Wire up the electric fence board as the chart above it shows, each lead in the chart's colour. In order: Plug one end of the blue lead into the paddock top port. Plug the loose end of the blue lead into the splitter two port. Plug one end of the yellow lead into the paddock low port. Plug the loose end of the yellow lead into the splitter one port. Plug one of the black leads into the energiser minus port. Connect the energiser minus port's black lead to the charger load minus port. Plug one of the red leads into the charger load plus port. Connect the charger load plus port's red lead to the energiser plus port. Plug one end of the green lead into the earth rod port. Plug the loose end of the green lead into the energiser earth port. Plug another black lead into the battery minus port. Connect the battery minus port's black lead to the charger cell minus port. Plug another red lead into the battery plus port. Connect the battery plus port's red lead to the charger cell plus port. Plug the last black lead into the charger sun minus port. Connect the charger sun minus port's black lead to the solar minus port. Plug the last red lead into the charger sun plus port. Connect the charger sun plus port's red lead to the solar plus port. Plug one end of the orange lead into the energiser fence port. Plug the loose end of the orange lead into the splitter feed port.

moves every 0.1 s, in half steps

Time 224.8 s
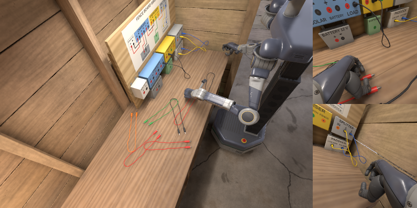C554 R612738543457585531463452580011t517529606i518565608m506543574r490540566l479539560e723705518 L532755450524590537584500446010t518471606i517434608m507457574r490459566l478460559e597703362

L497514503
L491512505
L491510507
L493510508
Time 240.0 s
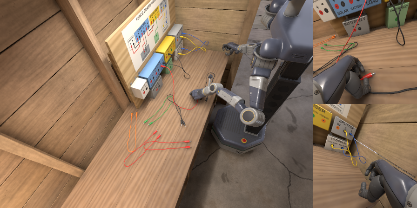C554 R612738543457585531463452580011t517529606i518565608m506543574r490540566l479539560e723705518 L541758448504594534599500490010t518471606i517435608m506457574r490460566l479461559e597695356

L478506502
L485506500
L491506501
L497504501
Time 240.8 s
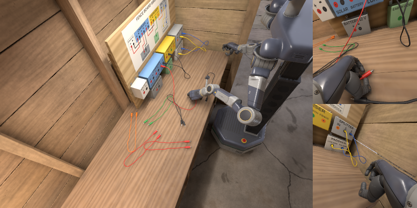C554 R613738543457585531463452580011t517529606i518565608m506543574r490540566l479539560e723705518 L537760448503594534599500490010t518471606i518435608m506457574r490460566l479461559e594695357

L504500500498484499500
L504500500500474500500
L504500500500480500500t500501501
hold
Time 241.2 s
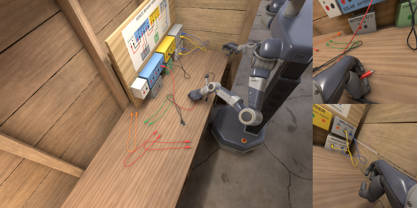C554 R613738543457585531463452580011t517529606i518565608m506543574r490540566l479539560e723705518 L537759448499594534600500503009t517470606i517435608m506457574r490460566l479461559e598701360

L502502501t500502501
hold
hold
Lt501496500i501505500
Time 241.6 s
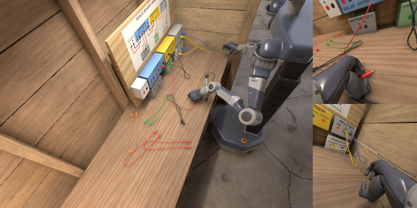C554 R613738543457585531463452580011t517529606i518565608m506543574r490540566l479539560e723705518 L537759448499594534600500503009t517471606i517435608m506457574r490460566l479461559e598702361

hold
Li500505500
Lt500497500i500505500
L500500500i500505500
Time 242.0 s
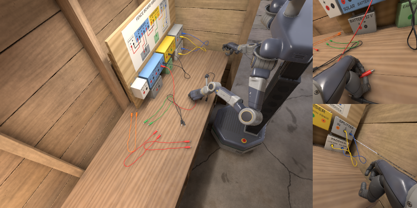C554 R613738543457585531463452580011t517529606i518565608m506543574r490540566l479539560e723705518 L537759448499594534600500503003t518467606i518441608m506457574r490460566l479461559e598702361

Lt499502500i500501500
Lt500498498i501503498m500500499r500500499
Lt501493496i502507496m500500497r500500497l501500498
Lt501489495i502509495
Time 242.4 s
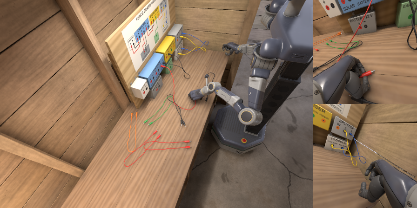C554 R613738543457585531463452580011t517529606i518565608m506543574r490540566l479539560e723705518 L537760448499594534600500503001t518466605i519443607m506456572r490460564l479461558e598702361

Lt501494497i501505497m500500497r500500497l501499497
Lt501496499i500504499m500500497r500500497
Lm500500497l501500498
Lm500500497r500500497l500500498
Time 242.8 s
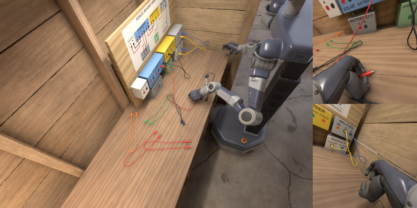C554 R613738543457585531463452580011t517529606i518565608m506543574r490540566l479539560e723705518 L537760448499594534600500503001t518466606i519443608m506456569r490460561l479460555e598702361

Lm500500497l500500498
hold
Lm500500497r500499497l500499498
hold
L502492501
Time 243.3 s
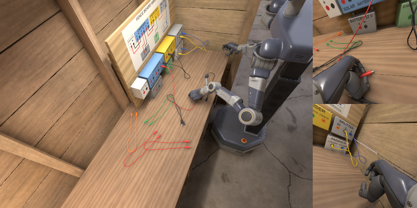C554 R613738543457585531463452580011t517529606i518565608m506543574r490540566l479539560e723705518 L537760448499594534600500503001t518466606i519443608m506456565r490459558l479459553e598702361

L502484501m500499498r500499499l500499498
L500472500
L501462498
L502444501i501505497r499499499e485478490
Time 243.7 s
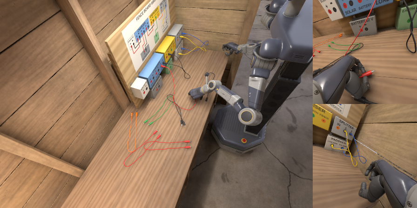C554 R612738543457585531463452580011t517529606i518565608m506543574r490540566l479539560e723705518 L537754448499594534600500503001t518466606i519443608m506455563r490459557l478458551e597700360

L502426501500498500500e478472489
L501402503500496500500e467466491
L499382504501494498500e456464497
L497372507501490496500t501495498r500499500e441462507
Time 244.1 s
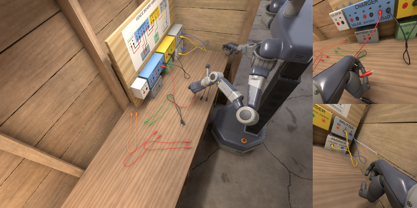C554 R612738543457585531463452580011t517529606i518565608m506543574r490540566l479539560e723705518 L537734448499594534600499506001t518466606i519443608m506455563r490458556l478458551e590693358

L498370510501486496500t501494497i501506497e428458518
L495372513501482496500t501493496i501507496e415450528
L493376519502480494500t501492496i501509495e407442542
L484388539503472493500t501491496e391434572
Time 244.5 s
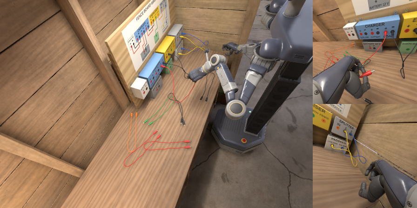C554 R612738543457585531463452580011t517529606i518565608m506543574r490540566l479539560e723705518 L535706451497594535598496519001t518465605i519443607m506455563r490457556l478458551e573682364

L476406566506462491500t501490495i502510494e383412597
L466442594506456490500e393388614
L460478611509452489500t501489495i502511494e418386622
L457502618510450491500e440432638
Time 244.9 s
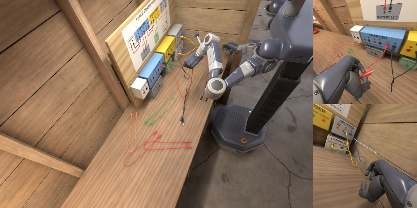C554 R612738543457585531463452580011t517529606i518565608m506543574r490540566l479539560e723705518 L528693469493592538587487548001t518465605i519444607m506455563r490457556l478458551e550660387

L458514619511450494500e458480647
L466524616512450492500e476506646
L471532609514450493500
L473550593513452494500
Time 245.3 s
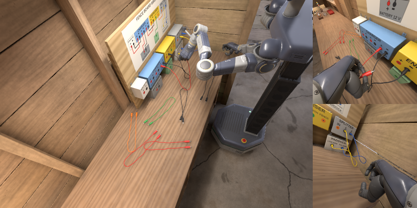C554 R612738544457585531463452580011t517529606i518565608m506543574r490540566l479539560e723706518 L519697495484590541562477575001t518465606i519444607m506455563r490457556l478458551e544659418

L472564575512458498500
L454560555509472499500
L439546540504486500500e513512548
L439530527502494501500e512508539
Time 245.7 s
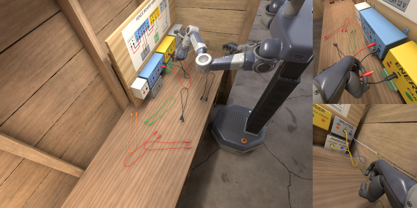C554 R613738544457585531463452580011t517529606i518565608m506543574r490540566l479539560e723705518 L509709508476588542543471585001t518465606i519444607m506455563r490457556l478458551e547665435

L454518518
L470512510502500501500
L483504506t502490496i502509496
L491500501t502494498i501506498
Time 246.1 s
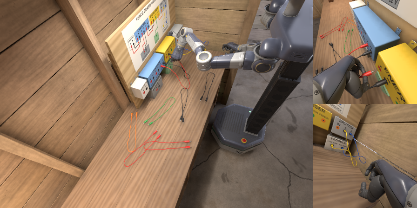C554 R613738544457585531463452580011t517529606i518565608m506543574r490540566l479539560e723705518 L501712512476587542542470586001t518465606i519444608m506455563r490457556l478458551e548666440

Lt502495498i501505498
L499500497
hold
hold
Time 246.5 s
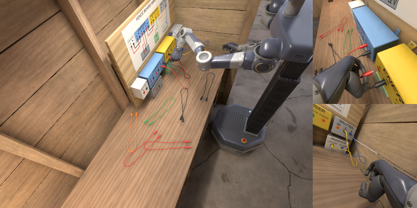C554 R613738544457585531463452580011t517529606i518565608m506543574r490540566l479539560e723705518 L500713512475587542543471586001t519466606i519443608m506455563r490457556l478458551e548666440

L503498499
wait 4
L501498496
hold
hold
hold
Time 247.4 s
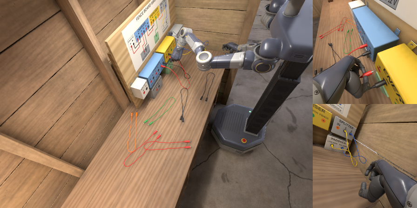C554 R612738544457585531463452580011t517529606i518565608m506543574r490540566l479539560e723705518 L501712512475587542543471586001t519466606i519443608m506455563r490457556l478458551e548666440

L496496500495500491500
L490492503492500482500
L491492505495500485500
L492498503498500495500
